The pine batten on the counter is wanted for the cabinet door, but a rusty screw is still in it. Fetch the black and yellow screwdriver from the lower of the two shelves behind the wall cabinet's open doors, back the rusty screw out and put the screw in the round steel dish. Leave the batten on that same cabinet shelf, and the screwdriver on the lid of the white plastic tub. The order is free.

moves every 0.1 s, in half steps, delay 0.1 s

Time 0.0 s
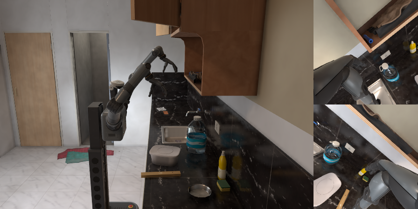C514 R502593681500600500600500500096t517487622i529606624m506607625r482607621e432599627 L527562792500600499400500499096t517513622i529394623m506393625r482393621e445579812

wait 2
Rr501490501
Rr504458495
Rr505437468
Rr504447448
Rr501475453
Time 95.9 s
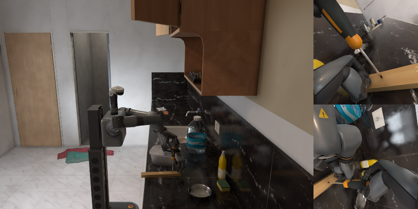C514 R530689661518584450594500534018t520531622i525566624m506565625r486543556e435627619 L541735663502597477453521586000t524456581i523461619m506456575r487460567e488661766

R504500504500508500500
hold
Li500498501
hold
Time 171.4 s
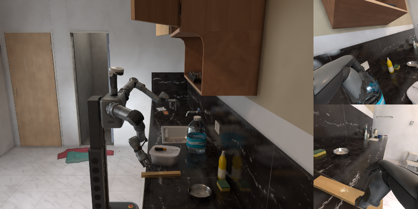C514 R485723657555584501509495401072t517502624i528591625m506591625r487540567e466623626 L544649788522581446420547538000t524457581i523453624m506456575r487460567e437595857

hold
hold
hold
hold
hold
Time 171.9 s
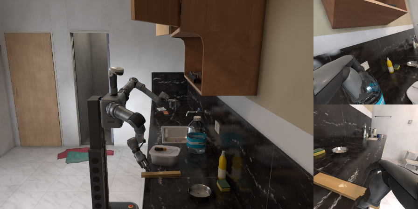C514 R483724657555584500509495401072t517502624i528591625m506591625r487540567e467624626 L544649788522581446420547538000t524457581i523453624m506456575r487460567e437595857

R507520501t500504500i500496500m500496500
R514538502500502500500t500512500i500495500m500494499r500500499
R517548505t500502500i500499500m500498500
R516550506t500506500i500497500m500497500
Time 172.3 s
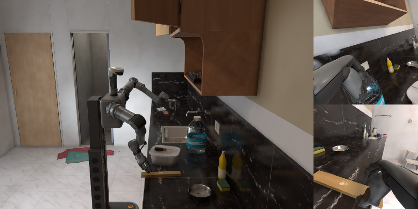C514 R486731658555584500508495400061t517510624i527587625m506587624r487540566e469629629 L544649788522581446420547538000t524457581i523453624m506456575r487460567e437595857

R509542502t500497500i500499500m500500501
R503530500i500499500r500500501
R500514500m500501500
R497504500
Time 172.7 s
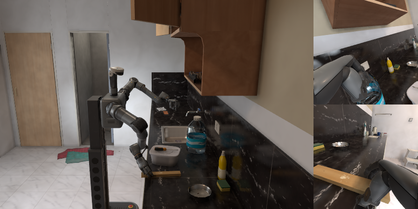C514 R487738658555584500508495400063t517508624i527587625m506587625r487540567e470634631 L544649788522581446420547538000t524457581i523453624m506456575r487460567e437595857

hold
R500500500t500505500i500496500m500495500
hold
Ri500496500m500495500
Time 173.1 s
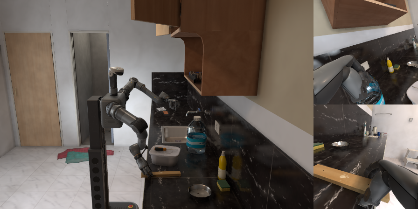C514 R487738658555584500508495400057t517510624i527584625m506584625r487540567e470635631 L544649788522581446420547538000t524457581i523453624m506456575r487460567e437595857

Rt500504500i500495500m500495500
Rt500504500m500495500
Ri500495500m500495500
Rt500504500i500495500m500495500
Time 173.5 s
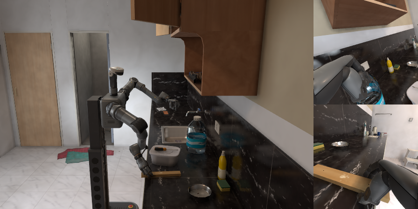C514 R487738658555584500508495400048t517514624i526579625m506578625r487540567e470635631 L544649788522581446420547538000t524457581i523453624m506456575r487460567e437595857

Rt500504500i499495500m500495500
Rt500504500i499494500m500495500
Rt500504500i499494500m500498500
Rt500500499i500499500
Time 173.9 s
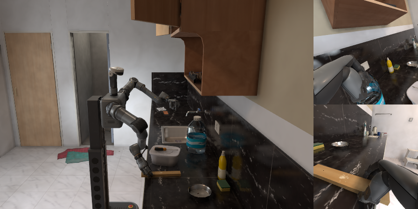C514 R487738658555584500508495400041t517517624i526574625m506574625r487540567e470635631 L544649788522581446420547538000t524457581i523453624m506456575r487460567e437595857

Rt501518497i499492498m500492497r500500498
Rt503535490i499484496m500483494r500500497
Rt505547482i498477493m500477491
Rr500500497
Rt506545481i498479493m500474489r500500497
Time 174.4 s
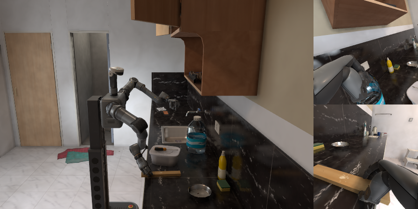C514 R487738658555584500508495400035t516520623i526569624m506574625r487540565e470635631 L544649788522581446420547538000t524457581i523453624m506456575r487460567e437595857

R501494499m500473489r500500497
R501476499r500500497
R508460500
R517450502i498478493r500500497
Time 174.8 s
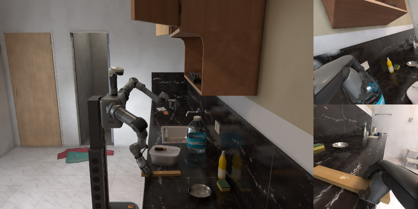C514 R487736658555584500508495400034t516521623i526570624m506575625r487541561e470633630 L544649788522581446420547538000t524457581i523453624m506456575r487460567e437596857

R521452503
R520460502
R513472501m500472488r500501498
R506486500
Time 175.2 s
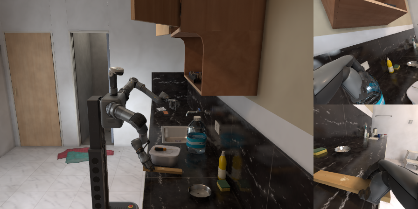C514 R491726659554584500508495400034t516521623i526569624m506575625r487541558e468624628 L544649788522581446420547538000t524457581i523453624m506456575r487460567e437595857

hold
Rr500502499
hold
R507490501501498499500
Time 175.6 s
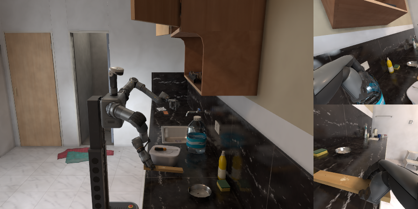C514 R492724659554584500508495400034t516521623i526569624m506574625r486543556e468623627 L544649788522581446420547538000t524457581i523453624m506456575r487460567e437595857

R521472501501494496500
R537450498501490493500
R549432497502488491500
R558420499502486491500
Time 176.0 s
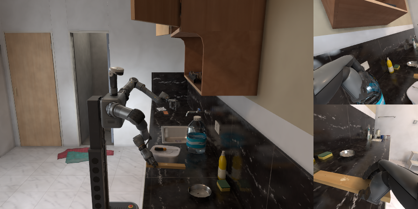C514 R500714659557582505514496401034t516521623i526569625m506574625r486543556e464614624 L544649788522581446420547538000t524457581i523453624m506456575r487460567e437595857

R561416499501484490500
R562416500502484489500
R562416500502486489500
R561414499502484489500
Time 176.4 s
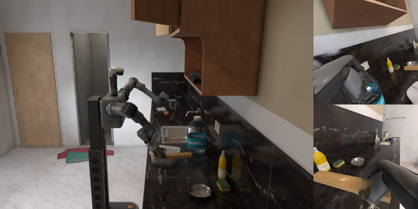C514 R512698659561578512524496403034t516521623i526569625m506574625r486543556e455604620 L544649788522581446420547538000t524457581i523453624m506456575r487460567e437595857

R557412500501482490500
R548408504502482491500
R543404507502480491500
R534402507501476490500
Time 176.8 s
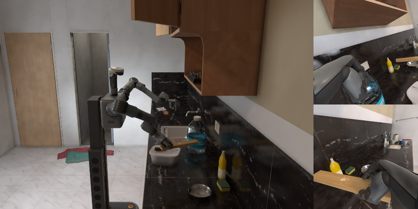C514 R524679660564574521536495407034t516521623i526569625m506574625r486543556e441598616 L544649788522581446420547538000t524457581i523453624m506456575r487460567e437595857

R526400510501474490500
R516396515501474493500
R508398518500472494500e426518492
R498398520500470494500e430528496
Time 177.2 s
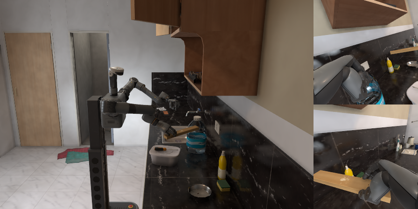C514 R529657663562571533553493416034t516521623i526569625m506574625r486543556e424597613 L544649788522581446420547538000t524457581i523453624m506456575r487460567e437595857

R490398523498470496500e436528496
R481398523498468496500
R474402525498468496500
R471404525499468499500
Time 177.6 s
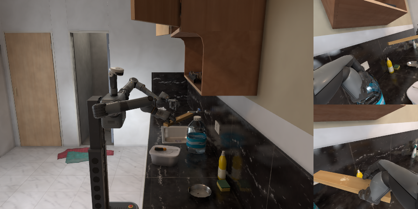C514 R525632669554570547573490432034t516521623i526569625m506574625r486543556e408604612 L544649788522581446420547538000t524457581i523453624m506456575r487460567e437596857

R469404525499470499500
R470404524499472499500e490516499
R471404522499474499500e503512497
R473402521499474499500
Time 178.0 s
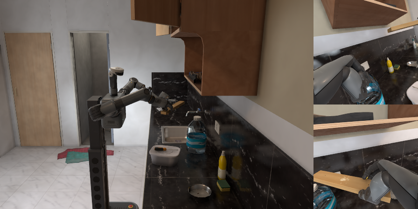C514 R519613674545570556584489447034t516521623i526569625m506574625r486543556e405606612 L544649788522581446420547538000t524457581i523453624m506456575r487460567e437596857

R472402518499478499500
R474400517500480497500
R475400515500482497500
R476398511500486497500
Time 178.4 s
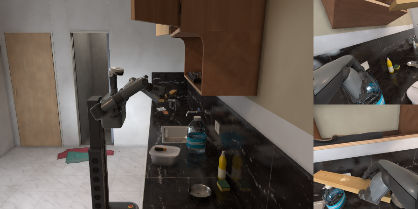C514 R512589678535571562592487463034t516521623i526569625m506574625r486543556e410603612 L544649788522581446420547538000t524457581i523453624m506456575r487460567e437596857

R478396509500490497500
R479398508501492499500
R479396505501492499500
R482396502
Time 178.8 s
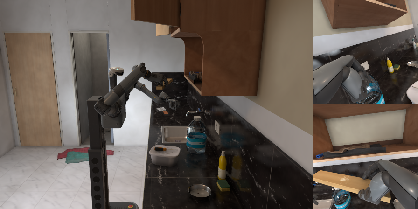C514 R508566680532570564594486469034t516521623i526569625m506574625r486543556e417595614 L544649788522581446420547538000t524457581i523453624m506456575r487460567e437596857

R483396501500498497500
R483398501501498496500
R484396499e531450526
R483396498
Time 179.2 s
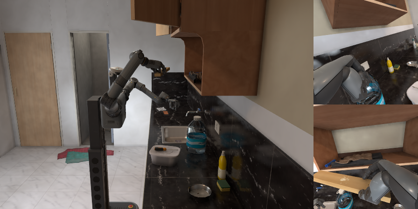C514 R505546680532570564594484471034t516521623i526569625m506574625r486543556e424587617 L544649788522581446420547538000t524457581i523453624m506456575r487460567e437596857

R482396499503500497500
R484398499
R484396499501500496500
R484398499
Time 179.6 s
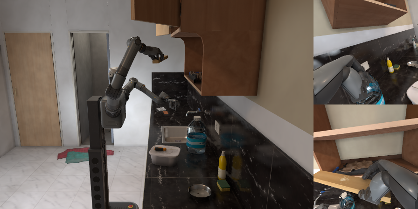C514 R501523679532569565594484471034t516521623i526569625m506574625r486543556e431575625 L544649788522581446420547538000t524457581i523453624m506456575r487460567e437596857

R484398499503500497500e513432566
R487412499
R490434499
R494460497
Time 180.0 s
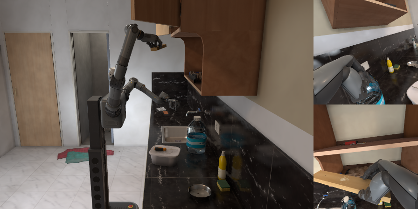C514 R498502679533569565594483471034t516521623i526569625m506574625r486543556e435558642 L544649788522581446420547538000t524457581i523453624m506456575r487460567e437596857

R500482497501500499500
hold
hold
hold
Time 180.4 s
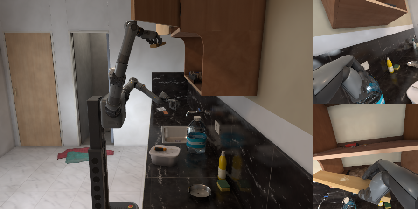C514 R498500679533568565594482471034t516521623i526569625m506574625r486543556e435557644 L544649788522582446420547538000t524457581i523453624m506456575r487460567e437596857

hold
hold
R497500503
hold
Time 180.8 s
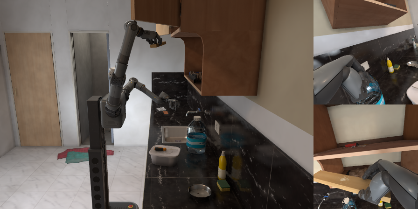C514 R498500679533568565594482471034t516521623i526569625m506574625r486543556e435557644 L544649788522581446420547538000t524457581i523453624m506456575r487460567e437596857

hold
hold
R499494499 L500496500
R499486499e500486500 L499488501e500486500
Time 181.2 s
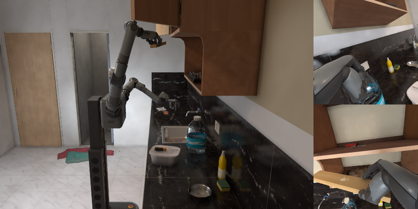C514 R498500679533568565594482471034t516521623i526569625m506574625r486543556e435557644 L544649788522581446420547538000t524457581i523453624m506456575r487460567e437596857

R499474501e498474496 L499474501e500472500
R499462501e499462499 L499460499e500462500
R499452499e502454510 L499452499e497458500
R499448499e503450514 L499448499e497456500
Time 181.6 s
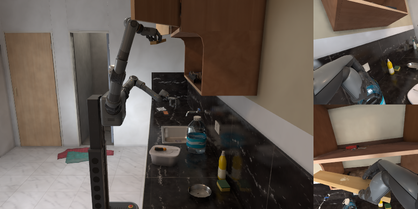C514 R498493679533568565594482471034t516521623i526569625m506574625r486543556e435552644 L544643788522581446420547538000t524457581i523453624m506456575r487460567e437591857

R499454501e500456506 L499454501e499458499
R500458503e500460500 L500460503e500460500
R500458500e500460497 L500460500e500460500
R500458500e500460497 L500460500e500458500
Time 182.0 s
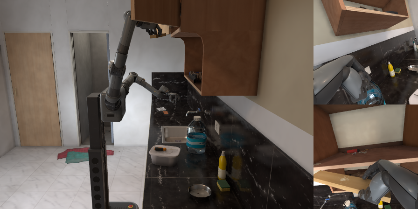C514 R498483679533568565594482471034t516521623i526569625m506574625r486543556e435541646 L544632788522581446420547538000t524457581i523453624m506456575r487460567e437581857

R499460499e500460497 L500462500e500458500
R499460499e500462497 L499462499e500460500
R499460499e500460497 L499458499e500460500
R500460500e500460497 L500458500e500460500
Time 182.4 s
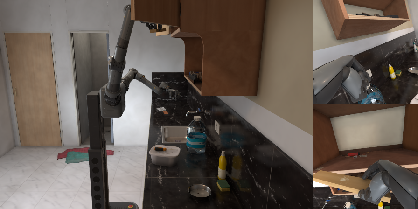C514 R498473679533568565594482471034t516521623i526569625m506574625r486543556e435530646 L544623788522581446420547538000t524457581i523453624m506456575r487460567e437570857

R500458500e500460500 L501458501e500460500
R500458500e500460500 L500462500e500460500
R500466500e500466489 L500468500e501462501
R497480500t507544481i499480493m500471487e498478482 L497480500e501470501
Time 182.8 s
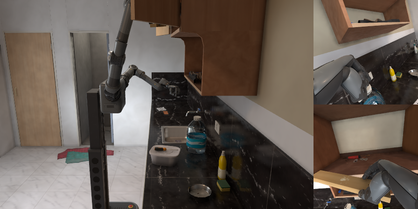C514 R498465679533568565594482471034t516521623i526569625m506574625r486543556e435522645 L544614788522581446420547538000t524457581i523453624m506456575r487460567e437561857

R499492499e498492487 L499492499
hold
hold
hold
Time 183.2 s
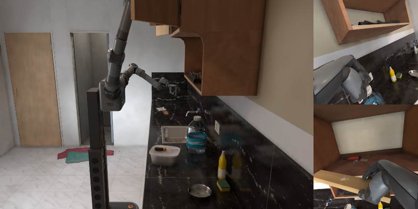C514 R498464679533568565594482471034t517521623i526569624m506574625r486543556e435521644 L544613788522582446420547538000t524457581i523453624m506456575r487460567e437560857

hold
R516500512501500499500
R538504524500502497500
R557506536500502497500
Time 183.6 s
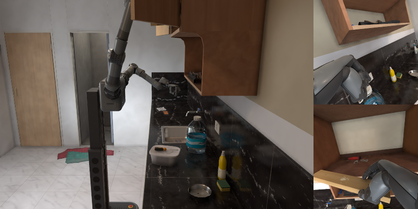C514 R502464682534568565594481470034t517521623i526569624m506574625r486543556e437521645 L544613788522581446420547538000t524457581i523453624m506456575r487460567e437560857

R570508545500502497500
R576508548501502496500
R573508548500502494500
R570508545
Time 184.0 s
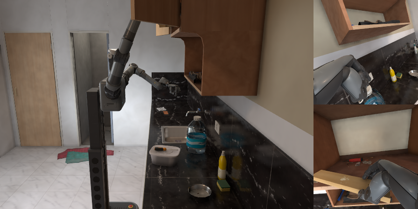C514 R516466690536568564593479469034t517521623i526569624m506574625r486543556e442520648 L544613788522582446420547538000t524457581i523453624m506456575r487460567e437560857

R568508544500502494500 L497498500
R568508544
R568508544501502496500
R565510541500504497500
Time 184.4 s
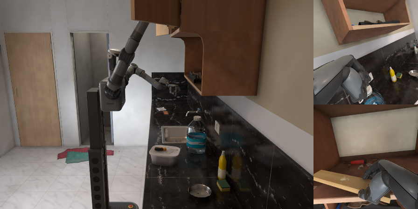C514 R531468700539567563592476469034t517521623i526569624m506574625r486543556e449520656 L544613788522581446420547538000t524457581i523453624m506456575r487460567e437560857

R560514536499506501500
R542516522497504506500
R522516509498504509500
R508512500499504507500
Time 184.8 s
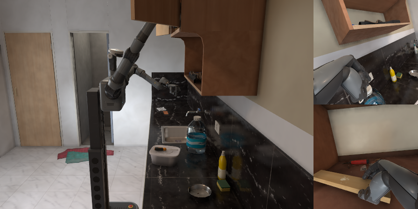C514 R543472706539570560592478467034t517521623i526569624m506574625r486543556e456519667 L544614788522581446420547538000t524457581i523453624m506456575r487460567e437560857

R504510496499504507500
R504510496499504507500
R506510500499504507500
hold
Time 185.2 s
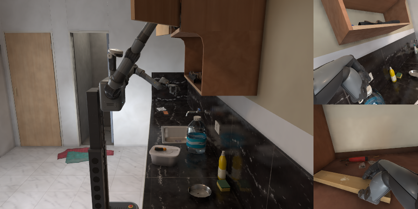C514 R544475706536573558592483464034t518521623i526569625m506574625r486543556e457519673 L544613788522582446420547538000t524457581i523453624m506456575r487460567e437560857

hold
R503502503t504543482
hold
Rt503534489i499484496m500478491
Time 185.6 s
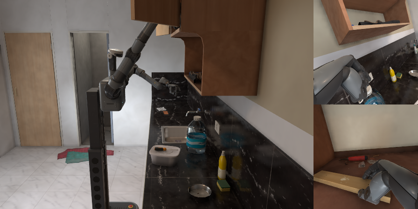C514 R544475706536573558592484464034t518522623i526570625m506574625r486543556e458519675 L544613788522582446420547538000t524457581i523453624m506456575r487460567e437560857

Rt501512498i500495499m500492498
Rt500499500i500501500m500501500
Rt500499500i500502500m500501500
Rt500498500i500503500m500501500
Rt500498500i500503500m500501500
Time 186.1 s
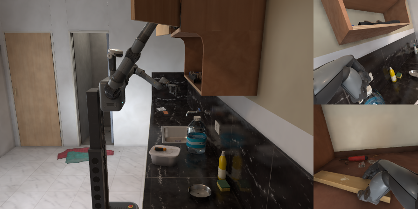C514 R544475706536573558592484464038t518519623i526571625m506577625r486543556e458519675 L544613788522581446420547538000t524457581i523453624m506456575r487460567e437560857

Rt500494500i501506500m500505500r500499502
Rt499489499i501510500m500511499r500496504
Rt499487500i501514500m500513499r500497508
Rt499492500i501510500m500508499
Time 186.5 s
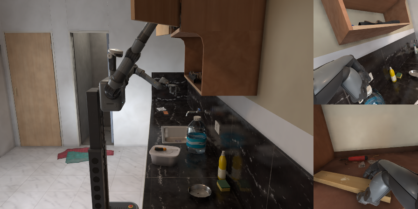C514 R544475706536573558592484463058t518509623i527581625m506586625r487540560e458519675 L544613788522581446420547538000t524457581i523453624m506456575r487460567e437560857

Rm500501500r500500507
Rr500500507
Rr500501507
R497492497503496497500m500499500r500501506
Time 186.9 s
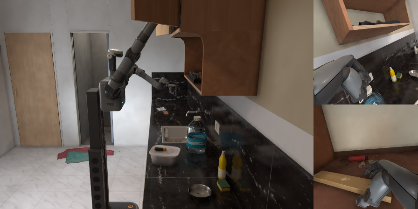C514 R544475706536573558592484463065t517506623i527587625m506588625r487539567e458519675 L544613788522581446420547538000t524457581i523453624m506456575r487460567e437560857

R490482493505492491500
R483474477505490486500r500501500
R475472453505490486500r500500496
R463472434505492488500r500500495
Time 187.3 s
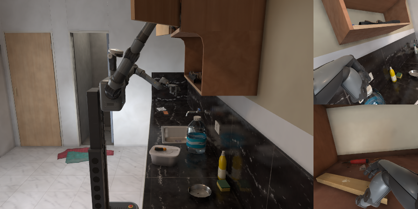C514 R541470702538568562592477469065t517506623i527587625m506587625r487541570e456520666 L544613788522581446420547538000t524457581i523453624m506456575r487460567e437560857

R450476427505494491500
R435480432
R421488441
R409498463
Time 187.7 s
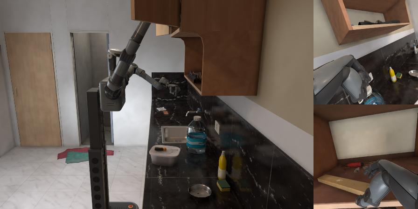C514 R530466688539565565592474471065t517506623i527587625m506587625r487541567e451521656 L544613788522582446420547538000t524457581i523453624m506456575r487460567e437560857

R400506482
R399508489497500500500e445516444
R406506490e450512457
R425506493
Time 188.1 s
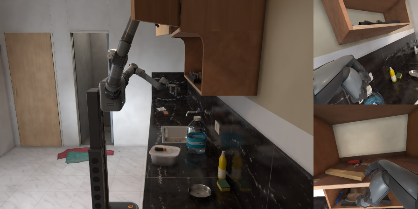C514 R506467684540565564592473470065t517506623i527587625m506587625r487541567e437525639 L544613788522581446420547538000t524457581i523453624m506456575r487460567e437560857

R450506495
R477504498
hold
R503500503
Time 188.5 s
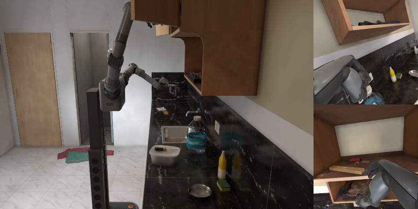C514 R499468683539566564592474471065t517506623i527587625m506587625r487541567e434526636 L544613788522581446420547538000t524457581i523453624m506456575r487460567e437559857

hold
hold
hold
hold
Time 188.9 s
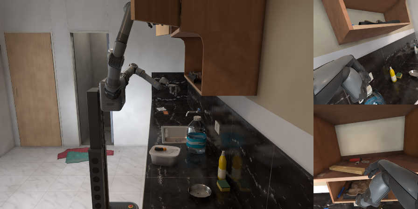C514 R499468683539566564592474471065t517506623i527587625m506587625r487541567e434526637 L544613788522581446420547538000t524457581i523453624m506456575r487460567e437559857

hold
hold
hold
hold
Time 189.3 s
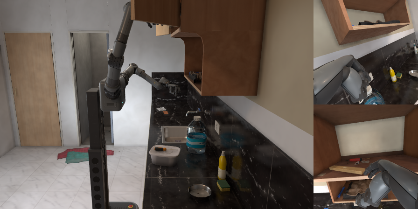C514 R500468683539566564592474471065t517506623i527587625m506587625r487541567e434526637 L544613788522581446420547538000t524457581i523453624m506456575r487460567e437559857

hold
hold
hold
hold
hold
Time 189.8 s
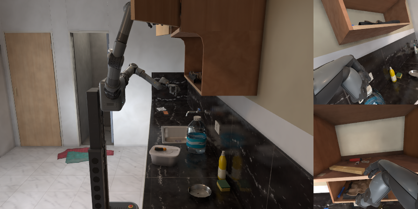C514 R499468683539566564592474471065t517506623i527587625m506587625r487541567e434526637 L544613788522581446420547538000t524457581i523453624m506456575r487460567e437559857

hold
hold
hold
hold
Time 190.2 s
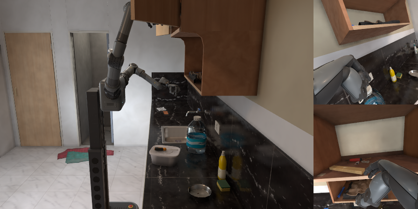C514 R499468683539566564592474471065t517506623i527587625m506587625r487541567e434526637 L544613788522581446420547538000t524457581i523453624m506456575r487460567e437559857

done
